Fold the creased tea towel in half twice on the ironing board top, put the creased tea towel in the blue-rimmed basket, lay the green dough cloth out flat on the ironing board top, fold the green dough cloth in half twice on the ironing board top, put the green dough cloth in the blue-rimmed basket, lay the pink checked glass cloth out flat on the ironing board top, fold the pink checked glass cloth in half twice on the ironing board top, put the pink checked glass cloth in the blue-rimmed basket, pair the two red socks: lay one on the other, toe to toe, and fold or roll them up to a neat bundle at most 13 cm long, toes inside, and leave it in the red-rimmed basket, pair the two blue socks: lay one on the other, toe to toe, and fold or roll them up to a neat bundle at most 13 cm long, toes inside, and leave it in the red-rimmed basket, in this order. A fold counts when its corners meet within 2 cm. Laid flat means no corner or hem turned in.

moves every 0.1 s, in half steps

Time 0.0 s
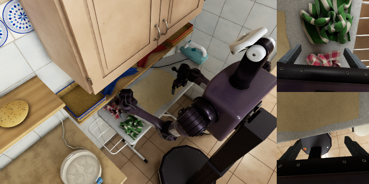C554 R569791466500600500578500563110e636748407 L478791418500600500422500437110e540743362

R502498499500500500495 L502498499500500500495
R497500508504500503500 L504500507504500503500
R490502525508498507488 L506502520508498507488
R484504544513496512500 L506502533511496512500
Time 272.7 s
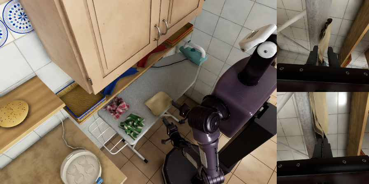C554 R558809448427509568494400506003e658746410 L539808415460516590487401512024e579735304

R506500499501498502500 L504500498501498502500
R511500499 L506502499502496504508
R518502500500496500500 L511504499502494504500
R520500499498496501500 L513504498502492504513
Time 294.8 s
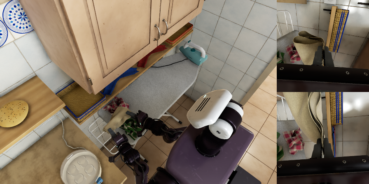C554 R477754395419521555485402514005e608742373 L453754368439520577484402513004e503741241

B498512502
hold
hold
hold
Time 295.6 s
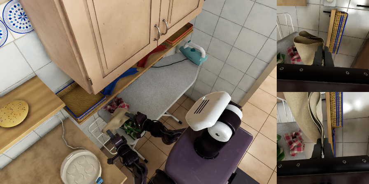C554 R476753394419520555485402514005e606742371 L452754367439520576484402513004e501741238

hold
R503496501 L503496501
R499484498 L499484498
R495468494503500501500 L495466494501498502500
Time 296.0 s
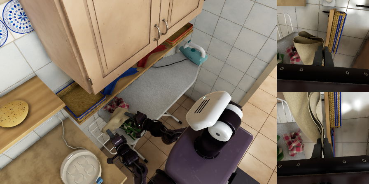C554 R476751394419520555485402514005e606742371 L452751367439520576484402513004e501741238

R487450488504502503500 L487448493503498505500
R482436487505502504500 L482436491503498505500
R479430490505502504500 L478430493505498504500
R478428493505502504500 L479430497505498506500
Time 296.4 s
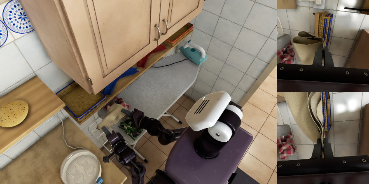C554 R471737392419516557488401511005e600744369 L447737365437516576488401510004e498741238

R475426495505502506500 L475426499504496507500
R474424498505500506500 L473424500504494507500
R470422502505500506500 L471422506505492506500
R466424508505500506500 L467424510505492506500
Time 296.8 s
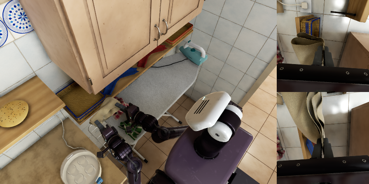C554 R464720392419510558493400507005e589746367 L441720366432510573492400506004e495742243

R463436515505500506500 L464436514504492507500
R460450518505500506500 L463450519504492507500
R460468527505500504500 L460468527505494504500
R459482534 L459482534504498503500
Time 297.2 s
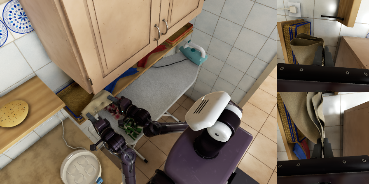C554 R455711397419505558496400503005e577745369 L431711372429505570496400503004e491744254

R454488541 L455488543
R450490548501498502500 L448490549501500502500
R447492554 L446492552
R445494555501500502500 L447496554
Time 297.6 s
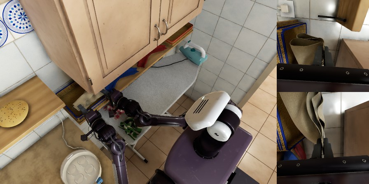C554 R442710409419504558497400503005e568742374 L419710383429504570497400503004e484743265

R449498553 L448496551
R451498550 L448496549
R451498545 L450500548
R452500547 L452502547
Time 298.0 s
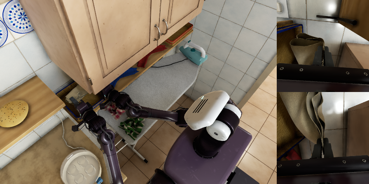C554 R430710420419504558497400502005e559737378 L406710395429504570497400502004e478740277

R452502547 L451502545
R455502543499500498500 L455502543499500498500
R464502536 L464502536
R476502523 L476502523
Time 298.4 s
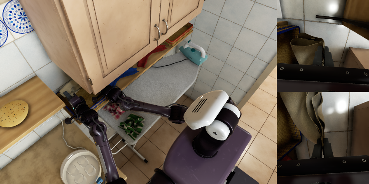C554 R420711430419505559496400503005e550732380 L396711404429505570496400503004e473735287

R490500512 L491498509
hold
hold
L504500498
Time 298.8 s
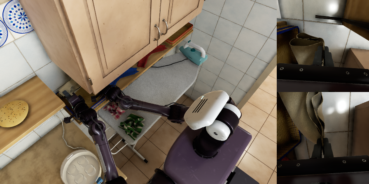C554 R419710430419505558496400503005e549731381 L396711404429505570496400503004e472734288

L500500500
hold
R503498501
R505498502
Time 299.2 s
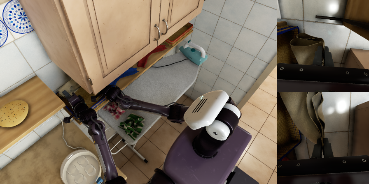C554 R419711431419505558496400503005e549731381 L395711405429505570496400503004e472734288

hold
R505498497
L504498498
hold
hold
